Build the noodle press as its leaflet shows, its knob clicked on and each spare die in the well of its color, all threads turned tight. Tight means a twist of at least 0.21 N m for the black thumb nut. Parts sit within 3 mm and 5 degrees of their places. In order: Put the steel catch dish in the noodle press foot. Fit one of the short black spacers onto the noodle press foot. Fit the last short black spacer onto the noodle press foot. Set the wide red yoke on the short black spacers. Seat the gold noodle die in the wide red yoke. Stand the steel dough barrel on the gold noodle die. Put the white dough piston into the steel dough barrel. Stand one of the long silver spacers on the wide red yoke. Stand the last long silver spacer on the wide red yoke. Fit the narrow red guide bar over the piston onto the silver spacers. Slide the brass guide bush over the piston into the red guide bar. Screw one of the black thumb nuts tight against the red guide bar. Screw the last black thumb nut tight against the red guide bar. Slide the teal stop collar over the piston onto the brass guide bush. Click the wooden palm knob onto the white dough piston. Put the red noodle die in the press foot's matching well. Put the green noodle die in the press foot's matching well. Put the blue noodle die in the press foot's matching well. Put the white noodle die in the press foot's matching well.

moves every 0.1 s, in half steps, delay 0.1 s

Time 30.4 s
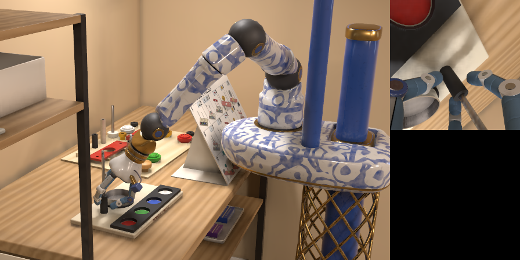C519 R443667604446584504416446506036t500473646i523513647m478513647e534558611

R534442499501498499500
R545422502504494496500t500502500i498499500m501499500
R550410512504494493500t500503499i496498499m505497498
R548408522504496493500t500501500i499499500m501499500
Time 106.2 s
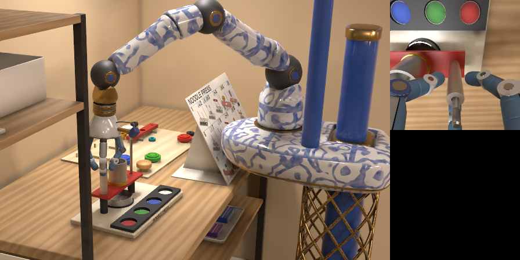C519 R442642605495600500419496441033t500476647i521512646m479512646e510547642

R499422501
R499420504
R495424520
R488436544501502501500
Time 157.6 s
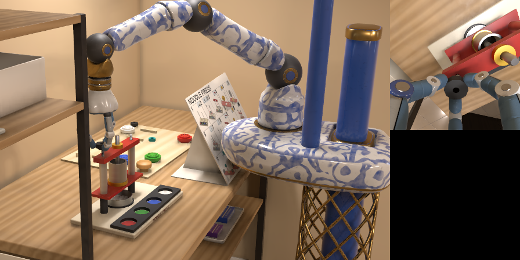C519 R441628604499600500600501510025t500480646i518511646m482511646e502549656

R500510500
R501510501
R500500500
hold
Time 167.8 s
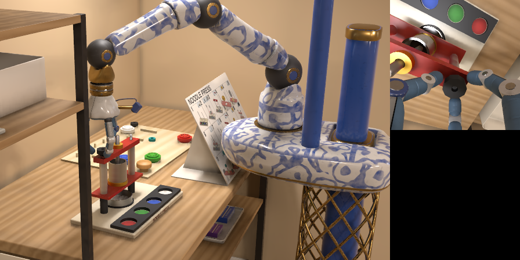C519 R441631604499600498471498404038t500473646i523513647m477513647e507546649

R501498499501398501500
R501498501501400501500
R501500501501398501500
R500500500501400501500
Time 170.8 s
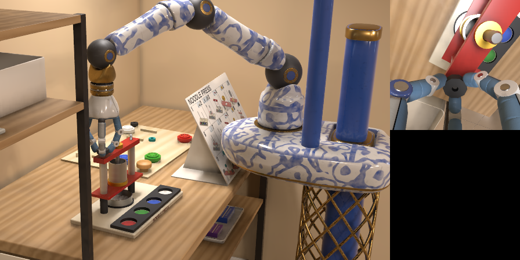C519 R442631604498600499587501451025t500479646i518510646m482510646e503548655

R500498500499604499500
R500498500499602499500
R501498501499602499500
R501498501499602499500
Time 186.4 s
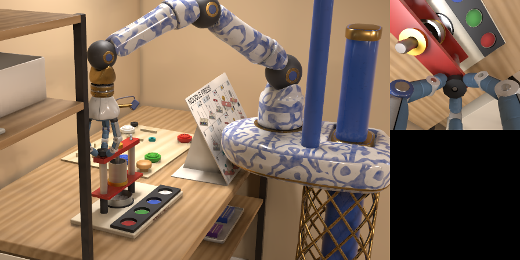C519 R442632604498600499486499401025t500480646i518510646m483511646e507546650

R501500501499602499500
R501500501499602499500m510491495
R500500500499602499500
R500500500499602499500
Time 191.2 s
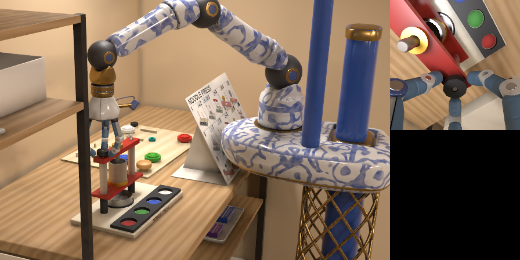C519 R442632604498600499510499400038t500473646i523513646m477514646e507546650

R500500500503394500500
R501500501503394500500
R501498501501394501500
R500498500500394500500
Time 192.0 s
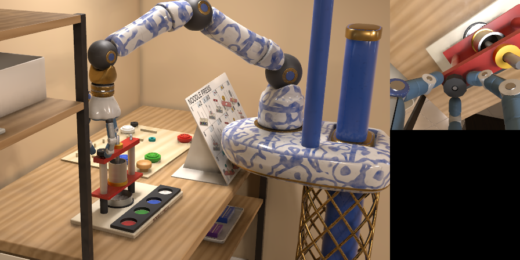C519 R442632604498600499599503516033t500476647i521512646m478513646e501549658

R500500500500470500500t500501499i499499499m501499499
Rt500504496i495496495m506498496
Rt500508495i490493493m512495493
Rt500510495i488492493m513494493
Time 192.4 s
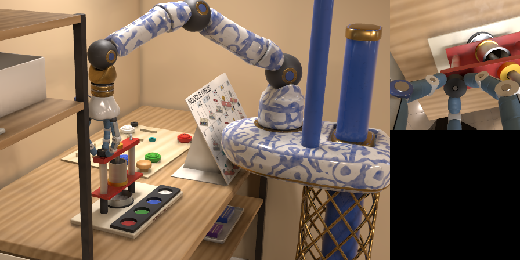C519 R442632604498600499592503539026t500479646i518511646m481510646e500550659

R501498501500532500500t500514493i483489490m518492490
R501498501499576499500t500514493i482488489m518491490
R501498501499602499500
R501498501499608499500i481490490
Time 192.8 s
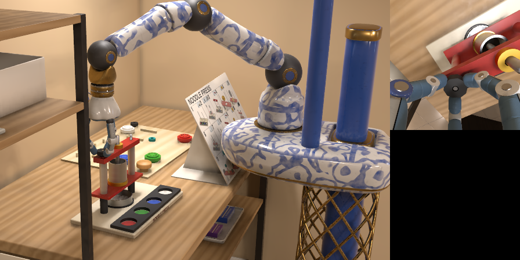C519 R442632604498600499600502492025t500480645i518510645m482510645e502549657

R501498501499606499500
R501498501499606499500
R501498501499608499500
R501498501499608499500
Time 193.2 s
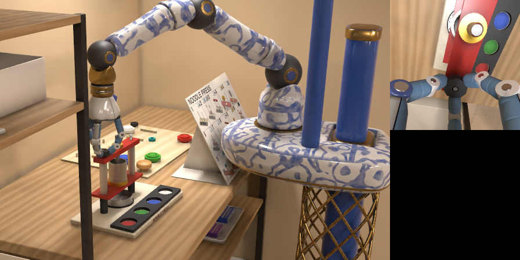C519 R442632604498600499562500421024t500480645i518510645m482510645e504547653

R503498500499606499500
R501496499499606499500
R501496499499608499500
R501498499499608499500
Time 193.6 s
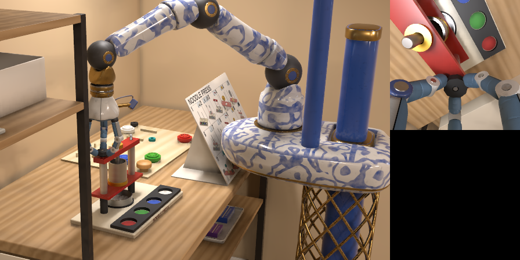C519 R442632605498600499495499400025t500480645i518510645m482510645e506546650

R501498499499606499500
R501498499499606501500
R501498499499608501500
R501498499499608499500
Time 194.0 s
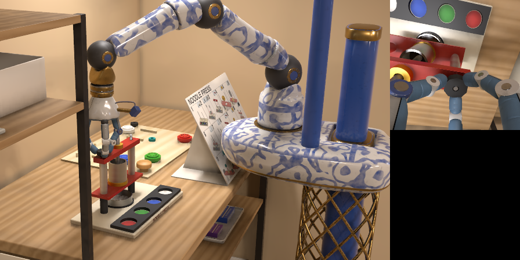C519 R442632605498600499424498435025t500480645i519509645m483511645e509546646

R500496497499608499500
R500498497497608500500e515498476
R500498500497608500500t500513494i479496490m513486491
R500496500499606501500t500512495i479501491m511483492
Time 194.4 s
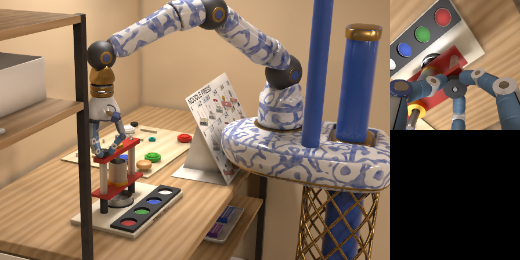C519 R442632604499600499401499512024t500481645i519503645m486516644e511546642

R499496501500586500500t500513494i477502490m511480491
R499496501500556500500i477503490m510479491
R501500501500476500500i476504490m510477490
Ri476505490m509477490
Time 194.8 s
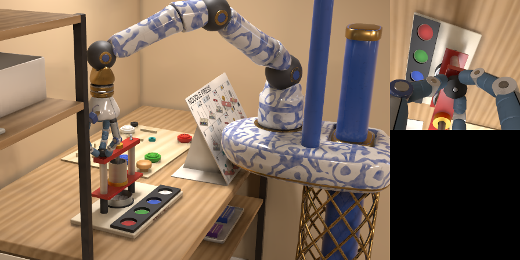C519 R442632604498600499413499549024t500481645i519505645m485515645e513546639

hold
hold
hold
R501498504500516500500t501514493i475501488m515476487
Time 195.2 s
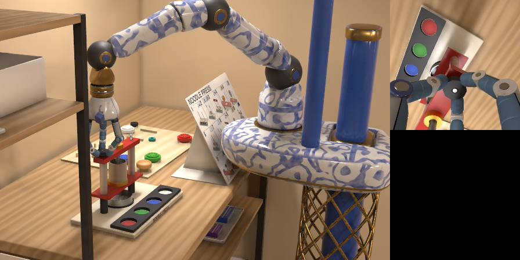C519 R442632604498600499410499543024t500481645i517506645m483514645e512546639

R501498504500530500500t501516492i473500486m517475485
R503500503500534500500t501516492i472501486m517474485
R503500503500534500500t501516492i472502486m517473484
R503498503500526500500t501516492
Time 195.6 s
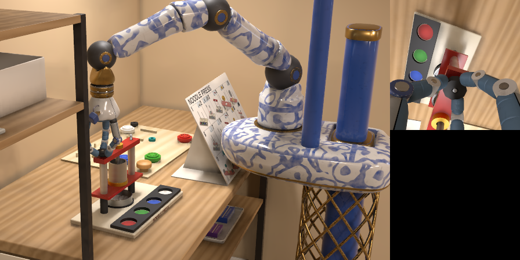C519 R442632604498600499422499562023t500481645i518506645m483514645e513546638

R503498503500518500500t501516492i472503486m516472485
R501498501500496500500
Rt501516492i471504486m515472484
hold
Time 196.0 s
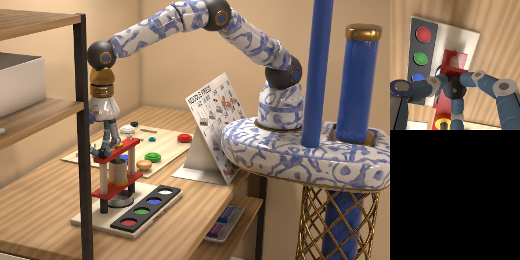C519 R442632604498600499423499563023t500481645i517506645m483513645e513546638

hold
Rt501516492i472505486m515471484
Rt501511495i480499491m515481489
Rt500503499i494500498m504494498
Rt500499500i501500500m499500500
Rt500499500i501502500m498500500
Rt500498500m497500500
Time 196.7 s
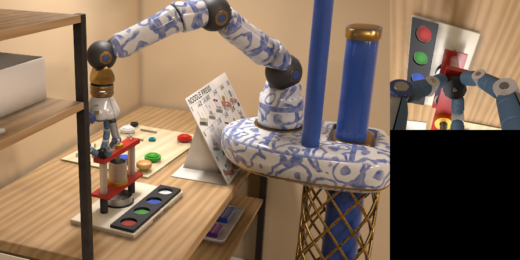C519 R442632604498600499423499563027t500480645i519505645m482515646e513546638

Rt500498500i500503500
Rt500495500i504505500m495501500
Rt500494501i505507501m495501501
Rt500495501i505507501m496500501
Rt500497501i503504501
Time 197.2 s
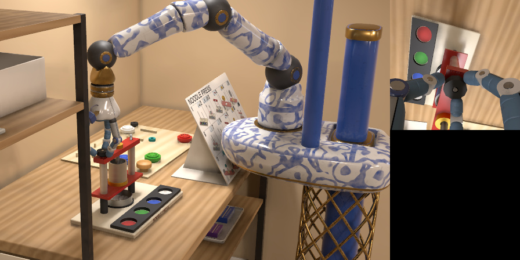C519 R442632604498600499423499564037t500474646i523511646m477516646e513546638

R500498500
R500488500t500499500m499499500
R500474500t500499500
R500454500
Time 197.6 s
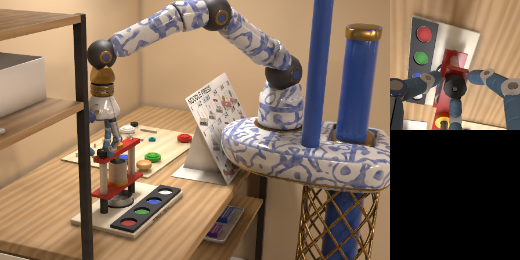C519 R442631604498600499423499564041t500472647i525514646m476515646e513546638

R500440500501500499500
R500436500501500496500
R499440501
R499454501
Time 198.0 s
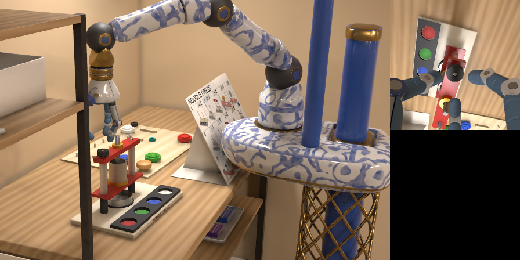C519 R442617604499600499423500564042t500471646i525514646m475514646e514543640

R501470501
hold
R500496500
hold
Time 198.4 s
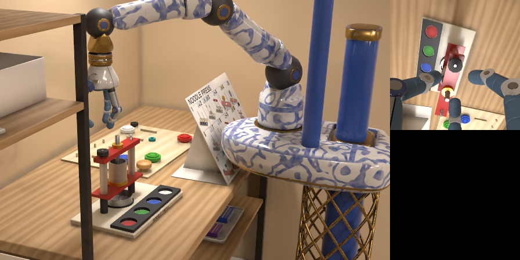C519 R442612604500600499423500564042t500471646i525514646m475514646e515543640

hold
B500499500
B500493500
B500482500
B500470501
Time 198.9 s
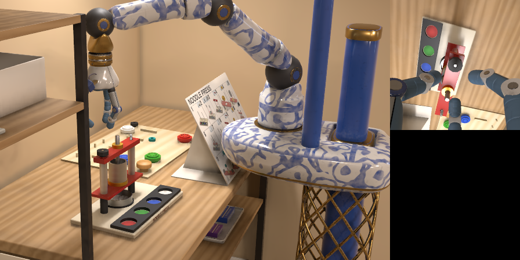C519 R442612605500600500423500564042t500471646i525514646m475514646e515543641

B500459501
B500451501
B500446501
B501443501
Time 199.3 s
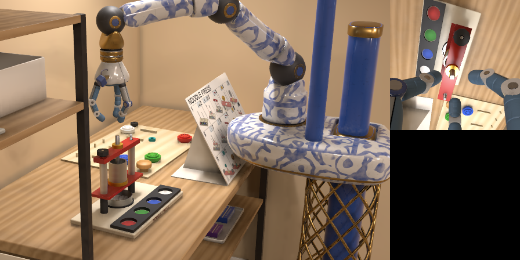C519 R448612620500600500423500564042t500471646i525514646m475514646e521543657

B501441501
B500442501
B500447501
B500454501
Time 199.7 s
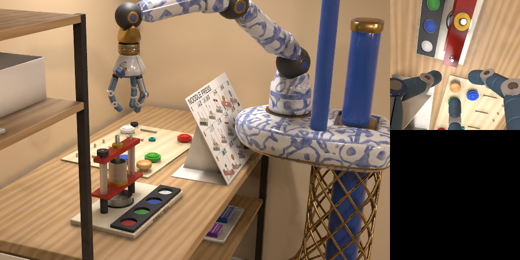C519 R458612647500600499423500563042t500471646i525514646m475514646e531543686

B500463501
B500474501
B500485500
hold
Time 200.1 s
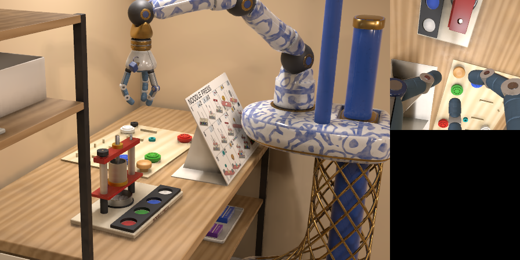C519 R463612660500600499423500563042t500471646i525514646m475514646e535543697

hold
hold
hold
hold
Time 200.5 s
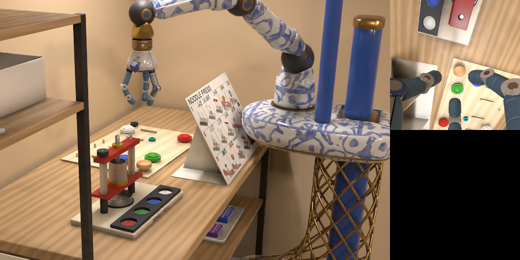C519 R463612661500600500423500563042t500471646i525514646m475514646e536543698

hold
R496502521500490500500t500499500i501501500m499501500
R493502547500480500500
R488504572500468500500
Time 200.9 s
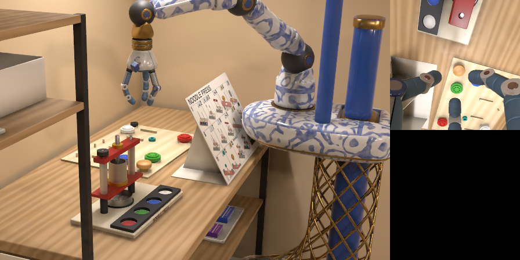C519 R463612663500600500421500561042t500471646i525514646m475514646e536542699

R485508592500456500500
R482510603500452500500
R482512606500450500500
R482516606500450500500
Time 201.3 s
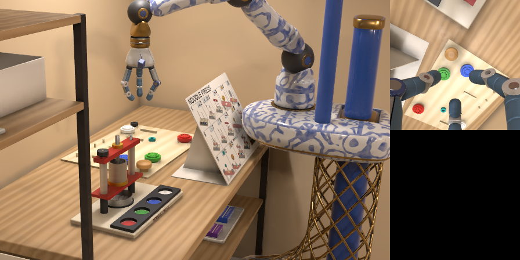C519 R460614682500600499406500534044t500470647i526515647m474515646e535536709

R484520605500450500500
R485524606500452500500
R485530606501452499500
R485536603501452499500
